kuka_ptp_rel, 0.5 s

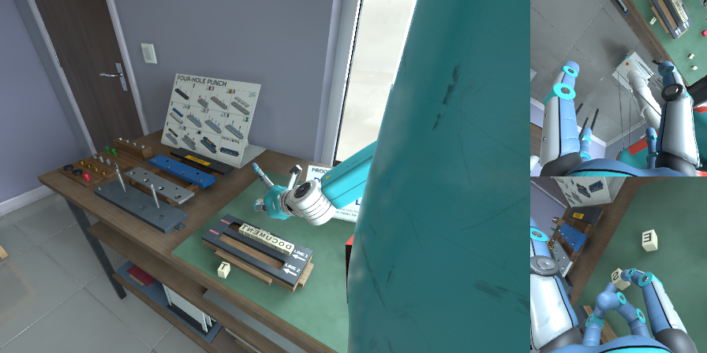R joints -1 56 -48 85 -37 -42 -63, 389 -531 51, 76 -36 -55, -49 23 -84, 73, tips 0 -104 100, 13 0 124, 0 -17 79, -13 0 125. L joints 103 16 -68 89 -78 95 4, 348 -67 477, 0 0 -100, 0 -100 0, 126, tips 0 73 123, 73 0 123, 0 -73 123, -73 0 123. Torso joints 650. Base. Head -60 32. Camera 121 -78 466, 42 -73 -53, -87 -50 0

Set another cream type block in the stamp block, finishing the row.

R: PTP_REL {A1 0.30, A2 -0.76, A3 -0.09, A4 -1.27, A5 -0.65, A6 0.48, A7 0.42}
R: GRIP(72.8)
L: PTP_REL {A1 -0.02, A2 -0.01, A3 -0.01, A4 -0.06, A5 -0.01, A6 0.00, A7 -0.07}
